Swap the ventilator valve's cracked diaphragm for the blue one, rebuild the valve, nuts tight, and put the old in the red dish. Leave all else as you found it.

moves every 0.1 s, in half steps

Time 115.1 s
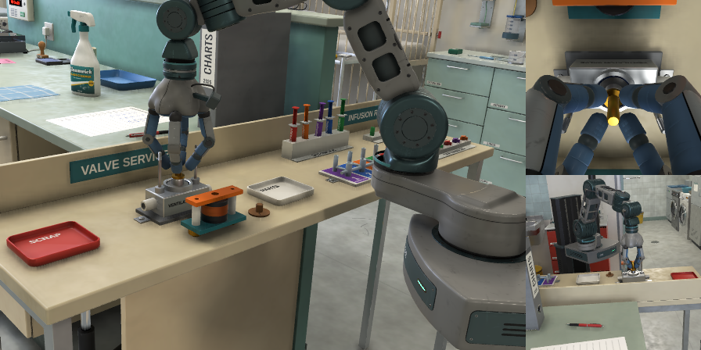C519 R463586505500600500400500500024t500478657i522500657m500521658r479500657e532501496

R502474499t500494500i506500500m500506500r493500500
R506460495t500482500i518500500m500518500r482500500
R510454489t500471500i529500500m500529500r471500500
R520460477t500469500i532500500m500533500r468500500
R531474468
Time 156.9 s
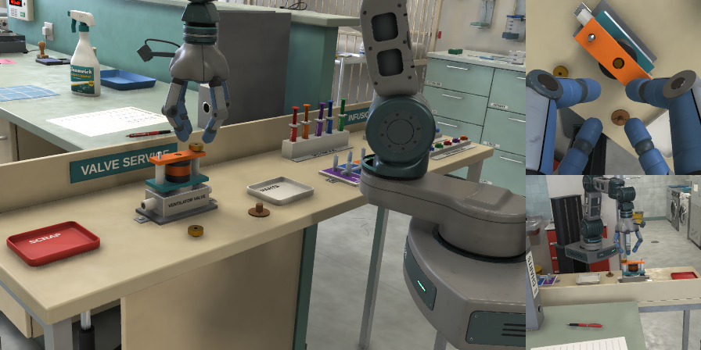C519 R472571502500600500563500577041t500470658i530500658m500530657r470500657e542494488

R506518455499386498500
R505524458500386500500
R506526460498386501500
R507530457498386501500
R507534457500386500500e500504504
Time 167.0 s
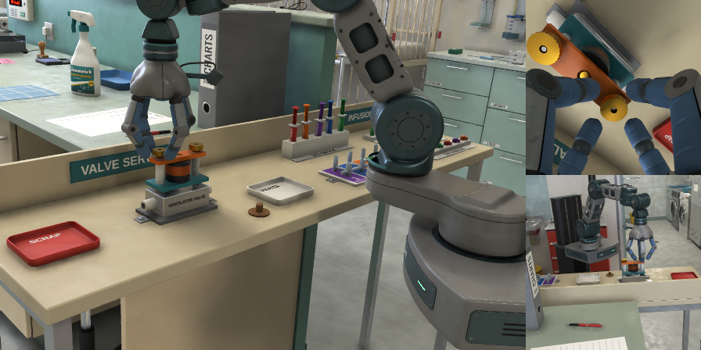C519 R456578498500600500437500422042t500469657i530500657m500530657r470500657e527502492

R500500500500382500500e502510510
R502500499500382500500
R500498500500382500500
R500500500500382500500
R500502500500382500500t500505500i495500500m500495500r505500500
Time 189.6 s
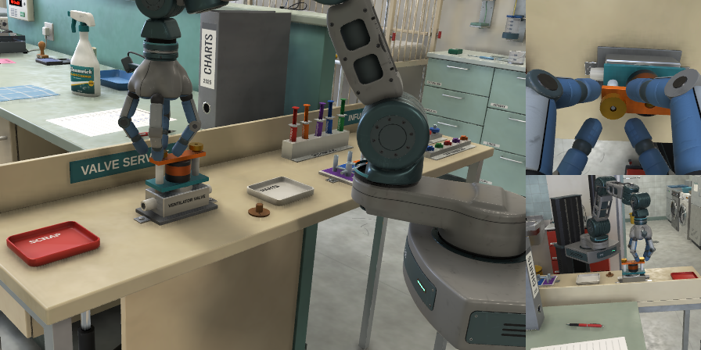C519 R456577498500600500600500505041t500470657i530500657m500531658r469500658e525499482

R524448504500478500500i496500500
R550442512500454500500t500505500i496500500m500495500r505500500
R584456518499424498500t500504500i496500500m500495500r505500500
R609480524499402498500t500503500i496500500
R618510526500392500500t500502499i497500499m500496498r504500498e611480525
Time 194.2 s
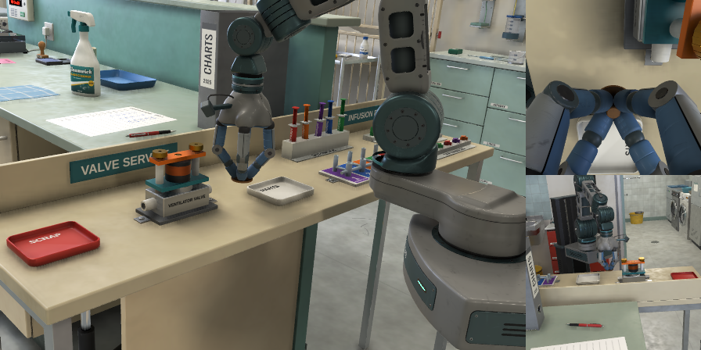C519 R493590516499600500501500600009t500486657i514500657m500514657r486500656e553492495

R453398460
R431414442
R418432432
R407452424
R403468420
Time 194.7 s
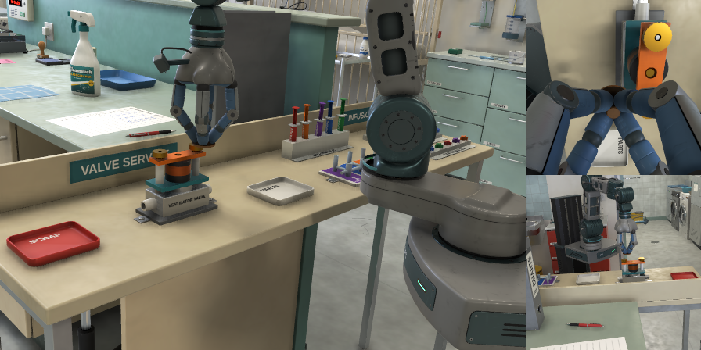C519 R473571499500600500501500600009t500486657i514500657m500514657r486500656e545493488

R401482416
R399494417
R399506417
R402514418
R403524420
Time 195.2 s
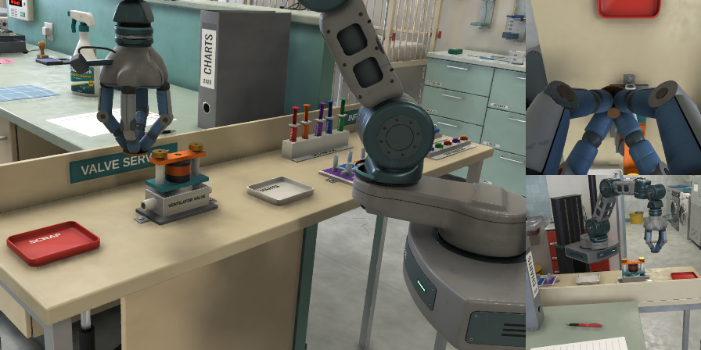C519 R449571480501600500501500600009t500486657i514500657m500514657r486500656e520501477

R403534420
R407548424
R414560430
R429576443
R447584458
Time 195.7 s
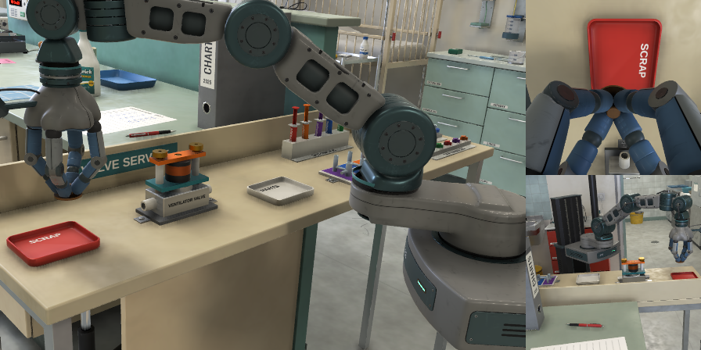C519 R424587459501600500500500600009t500486657i514500657m500514657r486500656e497522464

R470568479
R489546494
R498522501
hold
R500500500
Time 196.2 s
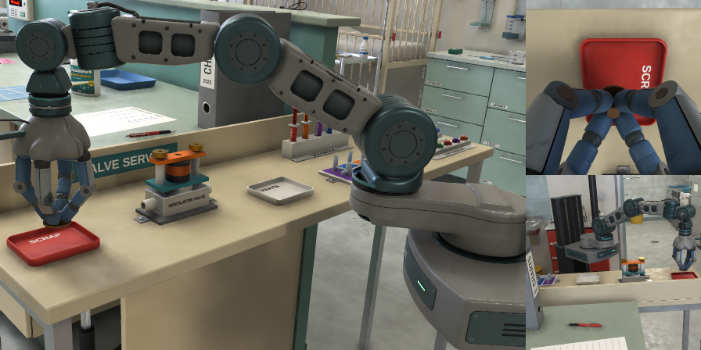C519 R422595458500600500501500600009t500486657i514500657m500514657r486500656e494527462

hold
R500502500
R500512500
R500524500
R500538500
R500546500e496512506
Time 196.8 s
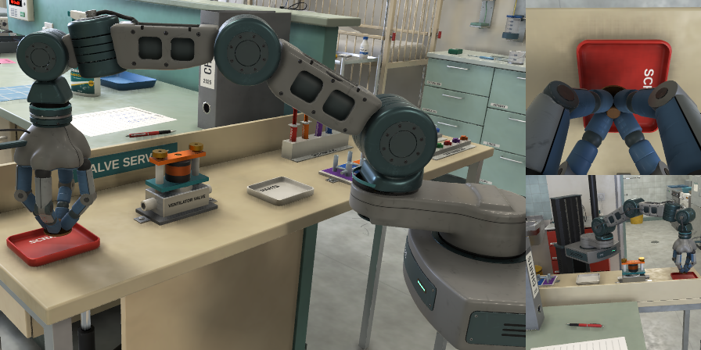C519 R422600458500600500501500600009t500486657i514500657m500514657r486500656e493528462

R500538500e496512506
R501524502t500505498i492500496m500492496r508500496e498508505
R500510500t500502499i497500499m500497499r503500499e499502503
Rt500499500i501500500m500501500r499500500
Rt500497500i503500500m500503500r497500500
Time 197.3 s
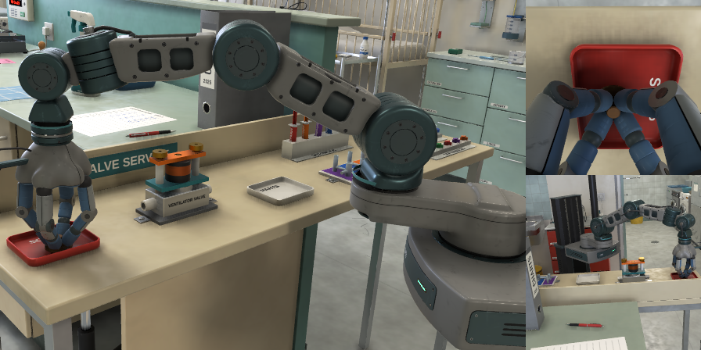C519 R422606458500600500500500600011t500485657i515500657m500515657r485500657e493530463

Rt500495500i505500500m500505500r495500500
Rt500493500i507500500m500507500r493500500
Rt500493500i507500500m500508500r493500500
Rt500494501i507500501m500507501r493500501
Ri505500501m500506501r495500501
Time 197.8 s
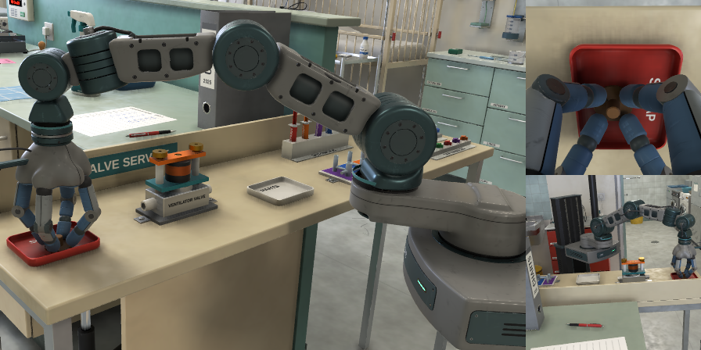C519 R422606458500600500500500600027t500477657i523500657m500523657r477500657e493530463

Rt500500501i501500501m500501501r499500501
Rt500502500i498500500m500498500r502500500
hold
hold
R500482500
R503458501t500494500i506500500m500506500r494500500
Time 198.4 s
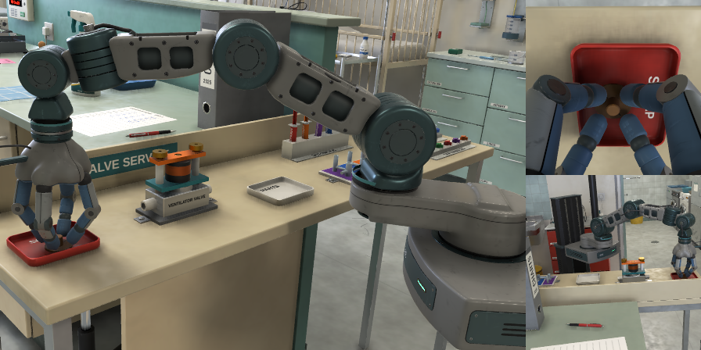C519 R422603458500600500501500600026t500477657i523500657m500523657r477500657e493529463

R515424500t500482500i518500500m500518500r482500500
R533400500t500479500i521500500m500521500r479500500
R553392500
R563402503
R554428503
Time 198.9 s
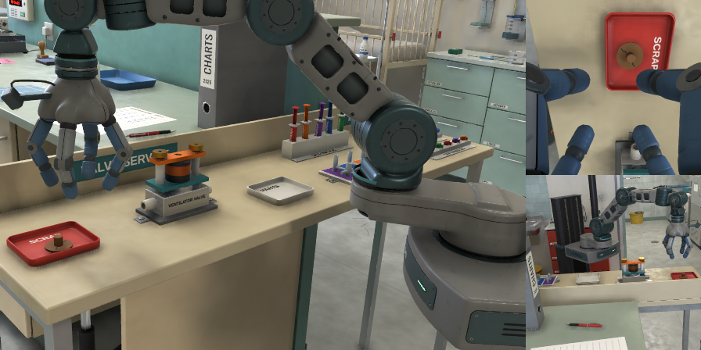C519 R433578458499600500500500600069t500456658i544500657m500544657r456500657e504513465

R538456502
R520482500
hold
hold
hold
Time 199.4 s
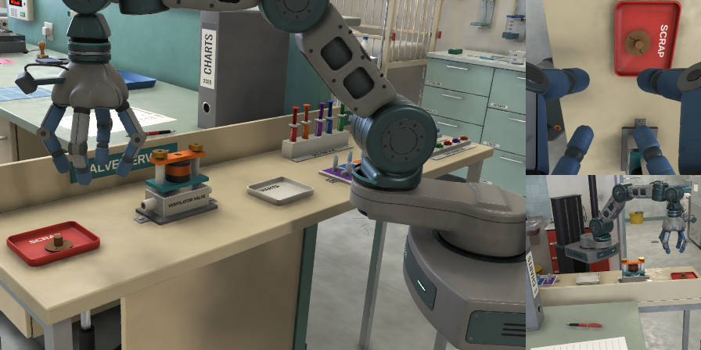C519 R437575458500600500501500600070t500456658i544500657m500544657r456500657e509508466

hold
hold
hold
hold
hold
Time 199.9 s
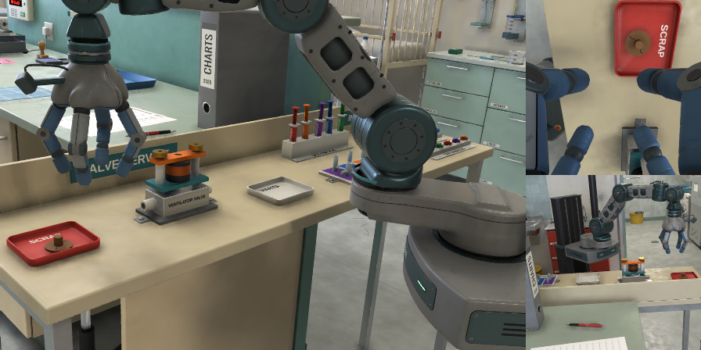C519 R437575458500600500501500600070t500456658i544500657m500544657r456500657e508509466

hold
hold
hold
hold
hold
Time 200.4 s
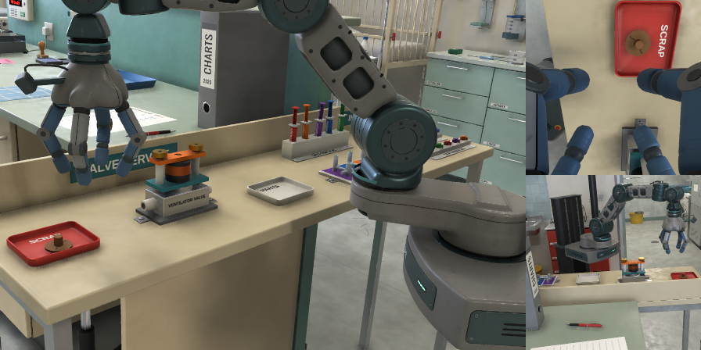C519 R437575458500600500500500600070t500456658i544500657m500544657r456500657e508509466

done
